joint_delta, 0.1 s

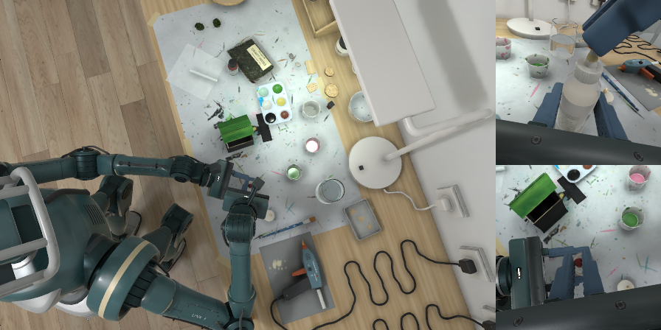R joints -9 54 29 136 -113 93 11, 376 -355 903, 54 14 -83, 27 -96 0, 11. L joints 33 -19 -64 71 39 -29 162, 377 -357 822, 22 -93 -28, -97 -23 0, 40. Torso joints 302. Camera 287 -392 1928, 13 7 -99, 46 -89 0

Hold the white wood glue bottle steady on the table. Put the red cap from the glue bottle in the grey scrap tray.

R524520503499525515516489 L500500499499500501499492
